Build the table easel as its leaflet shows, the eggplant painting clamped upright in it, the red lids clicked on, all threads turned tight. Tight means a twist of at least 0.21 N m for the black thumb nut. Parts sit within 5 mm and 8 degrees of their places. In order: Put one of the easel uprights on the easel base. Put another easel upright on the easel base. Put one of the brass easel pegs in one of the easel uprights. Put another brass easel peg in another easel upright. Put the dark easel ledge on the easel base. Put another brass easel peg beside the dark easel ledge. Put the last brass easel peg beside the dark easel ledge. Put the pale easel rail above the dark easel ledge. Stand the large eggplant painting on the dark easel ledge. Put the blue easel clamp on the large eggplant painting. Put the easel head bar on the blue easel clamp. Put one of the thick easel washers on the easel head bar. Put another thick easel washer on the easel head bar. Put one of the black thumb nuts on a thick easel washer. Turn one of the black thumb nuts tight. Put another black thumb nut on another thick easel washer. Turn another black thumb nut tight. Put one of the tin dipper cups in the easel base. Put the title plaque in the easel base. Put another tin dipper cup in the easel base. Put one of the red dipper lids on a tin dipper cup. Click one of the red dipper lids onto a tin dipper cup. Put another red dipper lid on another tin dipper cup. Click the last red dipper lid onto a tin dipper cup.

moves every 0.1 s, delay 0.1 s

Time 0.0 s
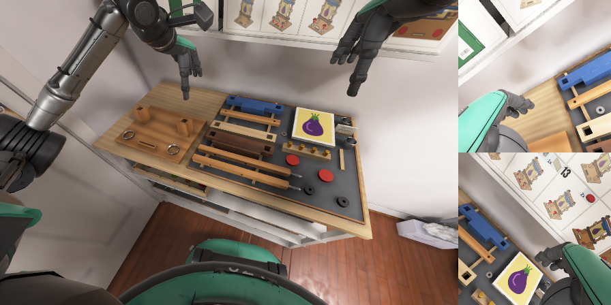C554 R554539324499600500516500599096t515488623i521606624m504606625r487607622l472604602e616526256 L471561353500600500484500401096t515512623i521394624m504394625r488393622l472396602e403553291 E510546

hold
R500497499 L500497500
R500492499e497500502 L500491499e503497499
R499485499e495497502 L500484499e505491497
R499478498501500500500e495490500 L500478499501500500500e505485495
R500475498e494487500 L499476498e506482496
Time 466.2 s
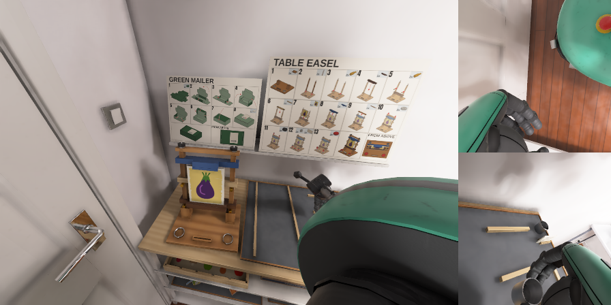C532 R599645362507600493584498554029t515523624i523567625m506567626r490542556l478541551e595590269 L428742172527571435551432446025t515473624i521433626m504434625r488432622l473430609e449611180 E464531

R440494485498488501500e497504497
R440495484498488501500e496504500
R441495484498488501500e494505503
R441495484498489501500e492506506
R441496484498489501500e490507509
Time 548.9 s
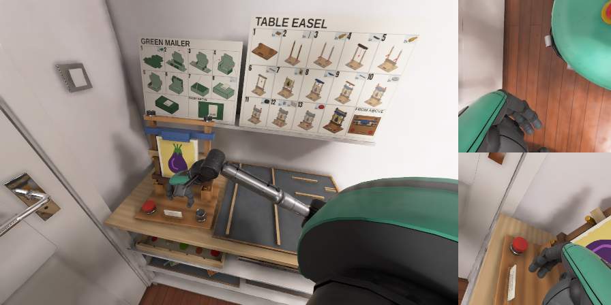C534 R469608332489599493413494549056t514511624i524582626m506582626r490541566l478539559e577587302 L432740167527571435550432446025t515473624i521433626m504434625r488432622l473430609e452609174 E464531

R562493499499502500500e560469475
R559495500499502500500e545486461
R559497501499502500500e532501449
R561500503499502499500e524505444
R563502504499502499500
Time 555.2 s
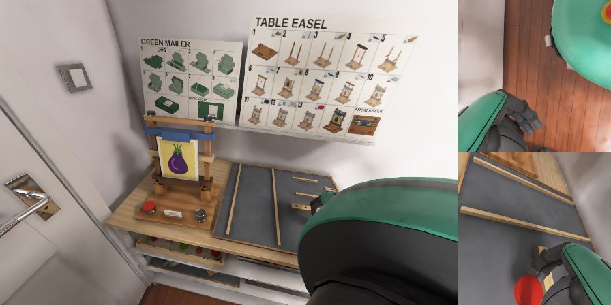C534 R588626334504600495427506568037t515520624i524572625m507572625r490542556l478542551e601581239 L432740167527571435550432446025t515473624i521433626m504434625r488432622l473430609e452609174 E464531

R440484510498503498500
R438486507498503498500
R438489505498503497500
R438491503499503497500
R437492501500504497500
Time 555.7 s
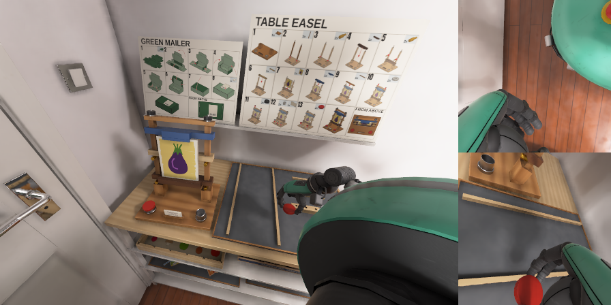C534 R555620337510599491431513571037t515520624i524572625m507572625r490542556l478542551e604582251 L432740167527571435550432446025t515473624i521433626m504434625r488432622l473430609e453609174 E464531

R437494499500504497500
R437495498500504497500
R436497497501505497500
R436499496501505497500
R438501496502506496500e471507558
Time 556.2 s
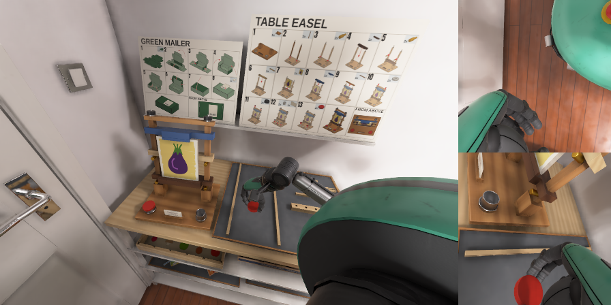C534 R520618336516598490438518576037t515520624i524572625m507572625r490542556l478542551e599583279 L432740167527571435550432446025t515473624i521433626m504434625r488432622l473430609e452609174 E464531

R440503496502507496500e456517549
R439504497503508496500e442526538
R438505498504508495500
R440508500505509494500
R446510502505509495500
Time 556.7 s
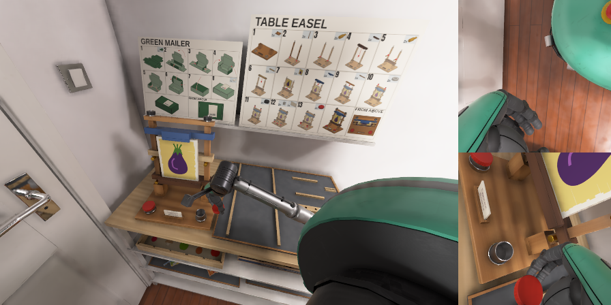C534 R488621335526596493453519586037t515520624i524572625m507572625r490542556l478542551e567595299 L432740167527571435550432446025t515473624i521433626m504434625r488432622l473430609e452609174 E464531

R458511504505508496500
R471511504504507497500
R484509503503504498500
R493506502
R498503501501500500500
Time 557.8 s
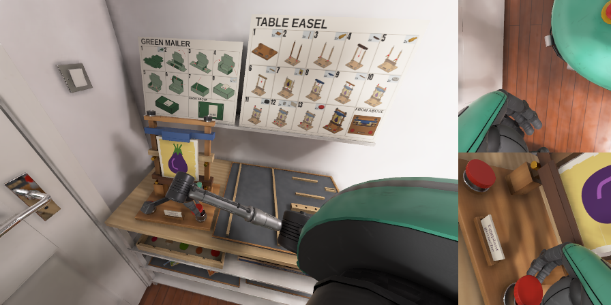C534 R474627337531595496463516592037t515520624i524572625m507572625r490542556l478542551e550598301 L432740167527571435550432446025t515473624i521433626m504434625r488432622l473430609e452609174 E464531

R501506499
R502504499
R504502500500500501500
R506501500500500502500
R507501499500500503500
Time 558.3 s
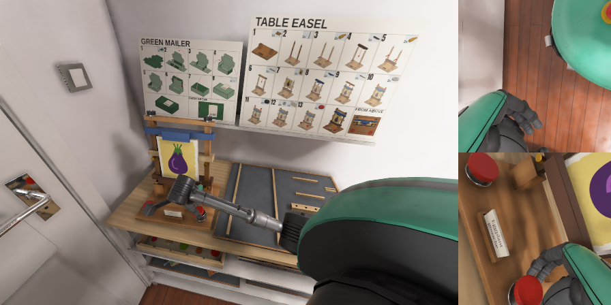C534 R476629336531595495464517592037t515520624i524572625m507572625r490542556l478542551e552598300 L432740167527571435550432446025t515473624i521433626m504434625r488432622l473430609e452609174 E464531

R507500499501500505500
R506500499501500507500
R505501499501500510500t503522495i498489498m499489496r500501500
R504501500501500512500
R504501499502500512500
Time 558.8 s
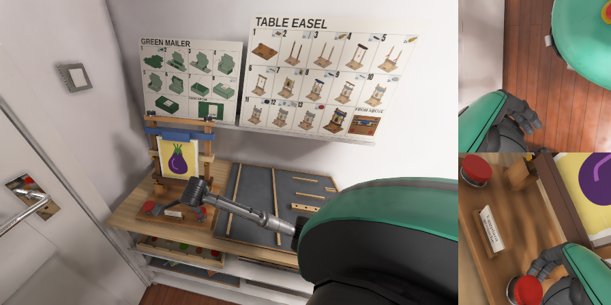C534 R478629336518598496462510592037t516520624i524572625m506571625r490542556l478542551e562599296 L432740167527571435550432446025t515473624i521433626m504434625r488432622l473430609e452609174 E464531

R504501499502500511500
R503501500501500510500
R501501500501500508500
R499502500
R498501500500500500500t500522494
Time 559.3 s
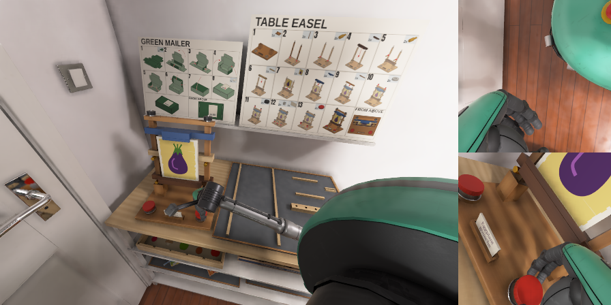C534 R479630336500600499461501592036t517520625i524572625m506571625r490543556l478542551e570598292 L432740167527571435550432446025t515473624i521433626m504434625r488432622l473430609e452609174 E464531

R498502500
R499502500500500499500
hold
hold
Rt500511498i499494499m500495498
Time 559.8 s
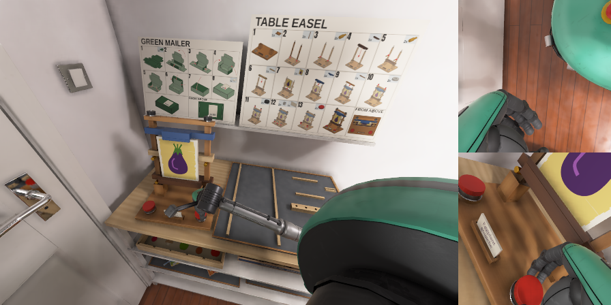C534 R478631336501600499461501592036t516521624i524572625m506571625r490543556l478542551e569599292 L432740167527571435550432446025t515473624i521433626m504434625r488432622l473430609e452609174 E464531

Rt500500501i500499500m500499500
Rt500499500i500501500m500501500
Rt500499500i500502500m500502500
Rt500499499i500502500m500502500
Rt500498500i500503500m500502500
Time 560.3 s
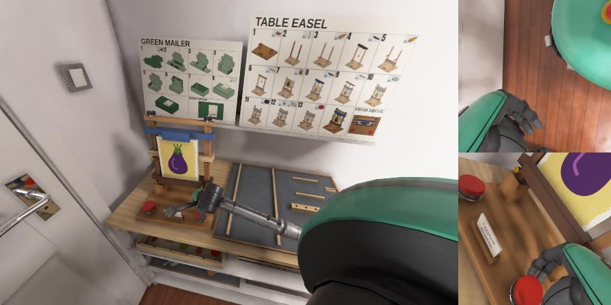C534 R478631336501600499461501592042t516518624i524574626m505574625r490543556l478542551e569599292 L432740167527571435550432446025t515473624i521433626m504434625r488432622l473430609e452609174 E464531

Rt500494500i500506500m500507500r500500503l500499503
Rt500495500r500499504
R500500500m501505500r500498507l501498506
hold
Rt499500500r500501503l500500503
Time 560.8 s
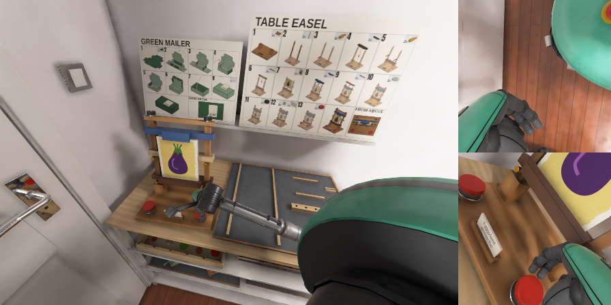C534 R478631336501600499461501592053t516513624i524580626m506581625r490541563l479539557e569599292 L432740167527571435550432446025t515473624i521433626m504434625r488432622l473430609e452609174 E464531

Rr500500502l500500502
Rr500500502
Rr500499502
Rl501500501
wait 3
R500499500
R500497500
R500494500
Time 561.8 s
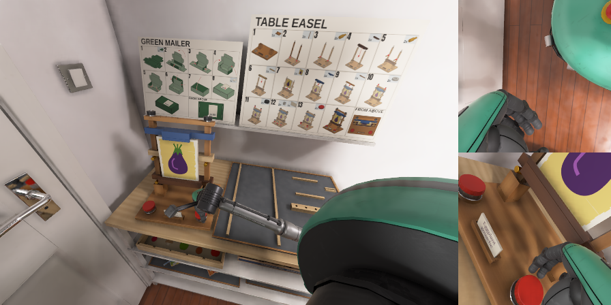C534 R478631336501600499461501592053t515513624i524580626m506581625r490540566l479539559e569599292 L432740167527571435550432446025t515473624i521433626m504434625r488432622l473430609e452609174 E464531

R500491500
R500491501500500501500
R500493501501500501500
R500496501
hold
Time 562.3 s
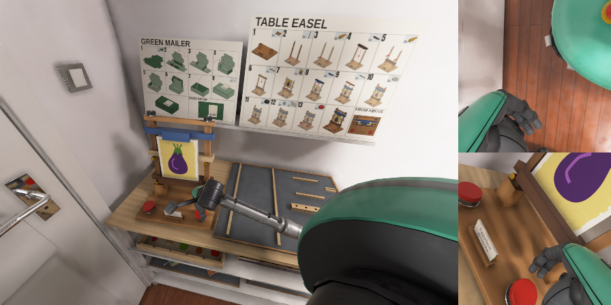C534 R478627336500600500461500592053t515513624i524580626m506581625r490540566l479539559e569598293 L432740167527571435550432446025t515473624i521433626m504434625r488432622l473430609e452609174 E464531

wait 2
Rt500505500i500495500m500495500
hold
Rt500505500i500495500m500495500
Rt500504500i500494500m500495500
Rt500504500i500494500m500495500
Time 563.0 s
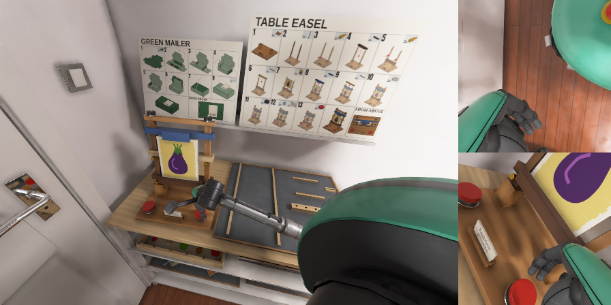C534 R478627337500600500461500592043t515518624i524575626m506576625r490540566l479539559e569598293 L432740167527571435550432446025t515473624i521433626m504434625r488432622l473430609e452609174 E464531

Rt500504500i500494500m500495500
Rt500504500i500494500m500495500
Rt500504500i500494500m500495500
Rt500504500i500494500m500495500
Rt500505500i500494500m500495500
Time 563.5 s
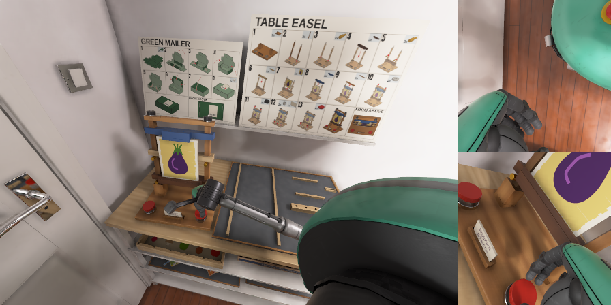C534 R478627337500600500461500592028t515524624i524565626m506567625r490540566l479539559e569598293 L432740167527571435550432446025t515473624i521433626m504434625r488432622l473430609e452609174 E464531

Rt500505500i500494500m500495500
Rt500505500i500494500m500495500
Rt500505500i500494500m500495500
Rt500505500i500494500m500495500
Rt500505500i500493500m500495500
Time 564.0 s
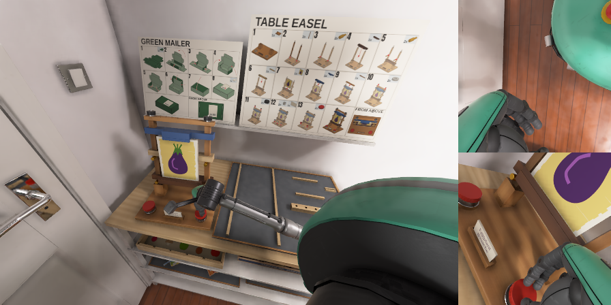C534 R478627337500600500461500592012t515531625i524556626m506560625r490540566l479539559e569598293 L432740167527571435550432446025t515473624i521433626m504434625r488432622l473430609e452609174 E464531

Rt500505500m500495500
Rt500505500m500495500
Rt500505500m500495500
Rt500505500
R500501500t500506500
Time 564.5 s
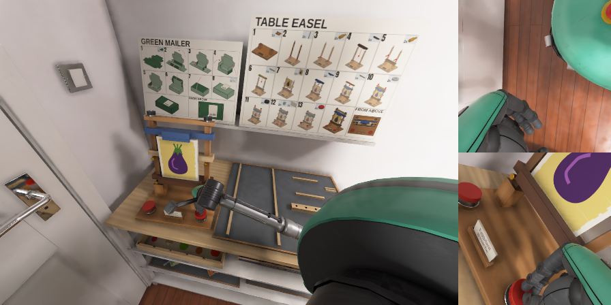C534 R478627337500600500461500592000t515538625i524550626m506552626r490540566l479539559e569598293 L432740167527571435550432446025t515473624i521433626m504434625r488432622l473430609e452609174 E464531

Rt501510496i498496498m499495497r500500499
R500501499t502520492i497491496m499490495r500500497l500500498
R500501500t503524489i496488495m499488494
R500501500t502518492i497491496m499491496r500500497l501500497
R500501500t501509497i499495498m499496498r500500497
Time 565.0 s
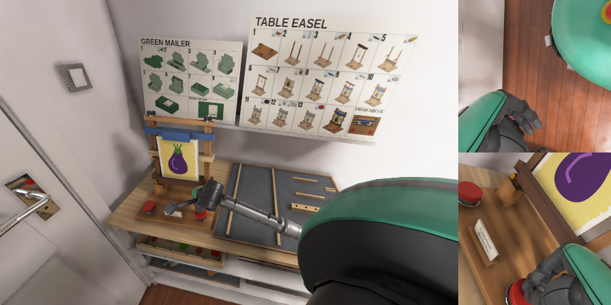C534 R478628336500600500461500592000t516544624i523550626m507549625r490540563l479539557e569598293 L432740167527571435550432446025t515473624i521433626m504434625r488432622l473430609e452609174 E464531

Rt500500499i501499499m499501500l501501498
R500501500r500500497l500500498
R500501500r500501498l500500498
R500502500t500502499l500501499
R500503500r500501500l500501500
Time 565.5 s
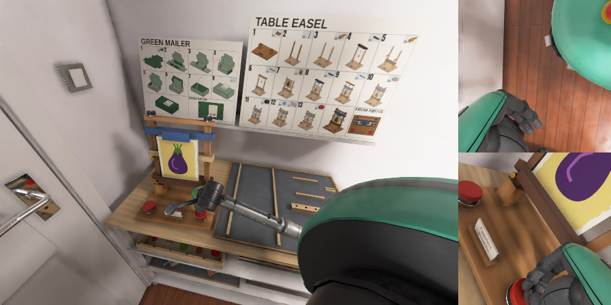C534 R478628337500600500461500592000t515542623i524551625m506550625r490541559l479540554e569598293 L432740167527571435550432446025t515473624i521433626m504434625r488432622l473430609e452609174 E464531

R500505500l500500501
R500508499t501509497i499496499m499496498r500500501
R501510499t503525489i497488495m499489494
R501513499t505538478i494481490m498483488r500501499l500500499
R501515499t506537478m499483489r500501498l500501498
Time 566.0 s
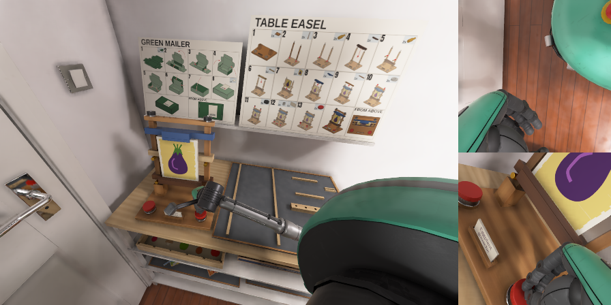C534 R478629337499600501461499592000t515545623i525548625m505547624r490541560l478540555e569599293 L432740167527571435551432446025t515473624i521433626m504434625r488432622l473430609e452609175 E464531

R501515498r500501497
R501515497t506533479l500501498
Rr499501498l500501498
Rt505530481i495485492m499485490
Rt505530482
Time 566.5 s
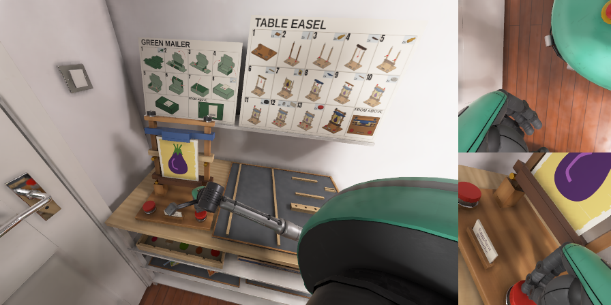C534 R477629338499600502461498592000t515548622i523547624m505547624r490543557l478542551e569599293 L432740167527571435551432446025t515473624i521433626m504434625r488432622l473430609e452609175 E464531

Rt506530481i495485492
Rt506531479i496484491m498485490
Rt504525485i497488494m499488493r500501498l500501498
R503508498t502517490i499492497m499493496
R503500498t501509494i501496499m498497498r500501498e502497504
R501491499t499500498i501500501m499501501r500501498l500501498
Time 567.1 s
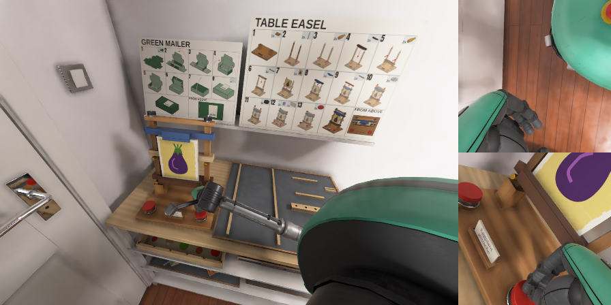C534 R478629337499600501461499592000t515548621i524547624m504547623r490544555l477543549e569598293 L432740167527571435550432446025t515473624i521433626m504434625r488432622l473430609e452609175 E464531

R500483499t498493501i500504502m501504503r500501499l501500500
R500485499i500503501r500499502l501498502
Rr500498504l501498504
R500499500r500498505l501498504
Rl501499503
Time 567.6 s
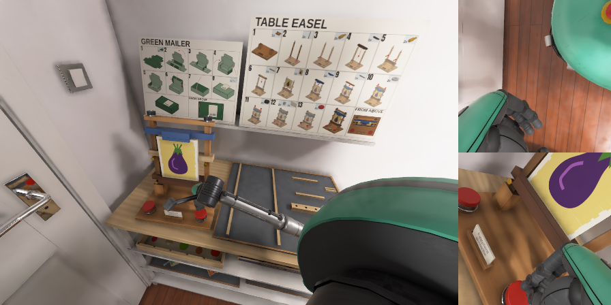C534 R478624336500600500461500592000t515545621i525550625m504548625r490542557l478541551e569598294 L432740167527571435550432446025t515473624i521433626m504434625r488432622l473430609e452609174 E464531

Ri501503501m499503501
R501497499499498500500t498490502i503509502m500509502r500500502l500500502
R503492497498494500500t498473503i503523504m499525504r500499504
R506484494497489499500t499462502i502535502m500533502r500499505l501498503
R510477492496484498500t501468500i500530500m501531499r500500503l501498504
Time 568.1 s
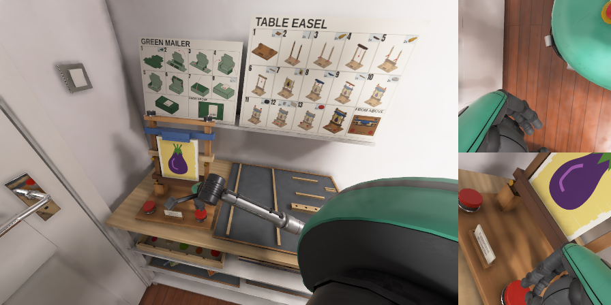C534 R479621335501600498455502589022t513528624i528564629m504565628r490541562l478540555e571596296 L432740167527571435550432446025t515473624i521433626m504434625r488432622l473430609e452609174 E464531

R514470490495477498500t501482499i498520497m502519497r500500502
R517467489494471499500t501494500i498511497r500500502
R521469488495468500500i498506497l500500501
R523473487496466500500i499502498r500499501
R526480486497465501500i499500499e530477496
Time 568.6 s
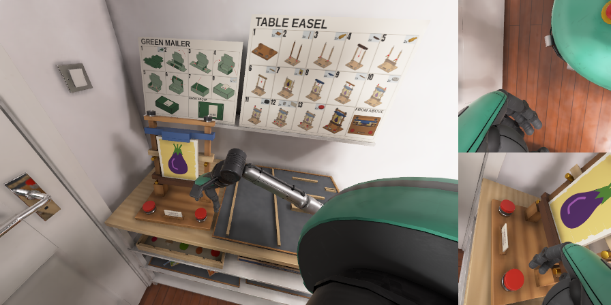C534 R488605329505600492418509557072t514503624i525590626m505590626r490541566l479538559e584583300 L432740167527571435550432446025t515473624i521433626m504434625r488432622l473430609e452609174 E464531

R528486486498465503500e529483487
R530493483500466504500t501501501i499500500m501499500e527491479
R531498480502468504500e522499472
R529502480502472504500
R525503481502477503500
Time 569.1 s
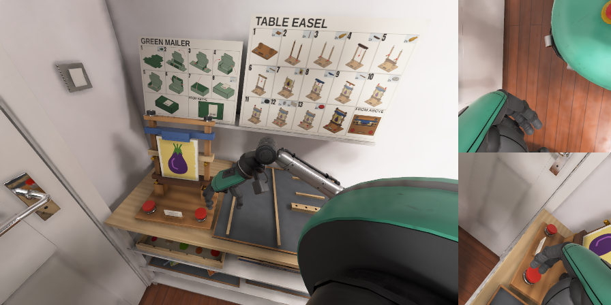C534 R504600320503600496400503499071t515504625i524590626m506590626r490540566l479538559e597580289 L432740167527571435550432446025t515473624i521433626m504434625r488432622l473430609e452609174 E464531

R518504486502484502500
R512503491501490501500
R506502495500495500500
hold
hold
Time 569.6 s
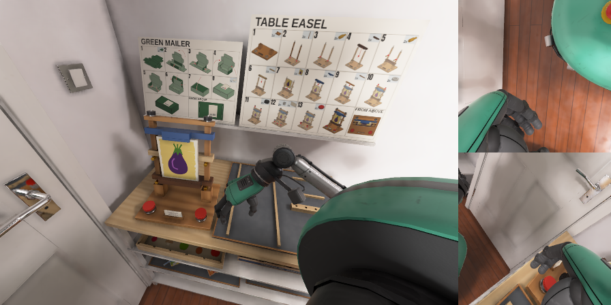C534 R511601315500600500403500477071t515504625i524590626m506590626r490540566l479538559e599581282 L432740167527571435550432446025t515473624i521433626m504434625r488432622l473430609e452609174 E464531

R500500501500500500500
hold
R500500500
hold
hold
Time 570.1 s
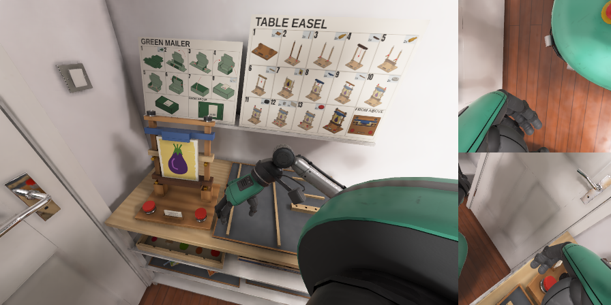C534 R511601315500600500403500477071t515504625i524590626m506590626r490540566l479538559e599581282 L432740167527571435550432446025t515473624i521433626m504434625r488432622l473430609e452609174 E464531

hold
hold
hold
hold
hold
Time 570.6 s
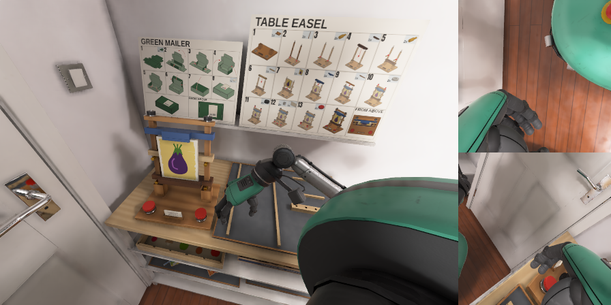C534 R511602315500600500403500477071t515504625i524590626m506590626r490540566l479538559e599581282 L432740167527571435550432446025t515473624i521433626m504434625r488432622l473430609e452609174 E464531

done
